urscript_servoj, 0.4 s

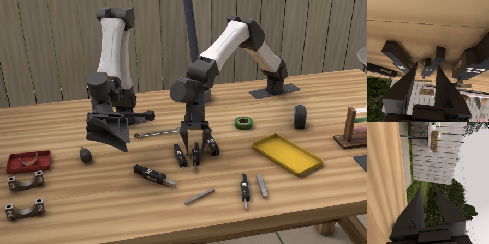R joints -28 -10 153 -42 69 71, 444 -395 151, 98 -12 -17, 20 23 95, 28. L joints 61 48 65 39 111 36, 358 -161 14, 52 -22 -82, 35 94 -2, 41. Camera 1518 -643 840, -81 31 -50, 37 93 -2
servoj([-0.4972, -0.1668, 2.6666, -0.7415, 1.2064, 1.2472]) # right
rq_move(160) # right
servoj([1.0633, 0.8307, 1.1337, 0.6833, 1.9309, 0.6200]) # left
rq_move(116) # left

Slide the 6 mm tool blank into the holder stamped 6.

servoj([-0.4967, -0.1668, 2.6625, -0.7415, 1.2064, 1.2469]) # right
rq_move(106) # right
servoj([1.0601, 0.8309, 1.0965, 0.7424, 1.9287, 0.6134]) # left
rq_move(121) # left
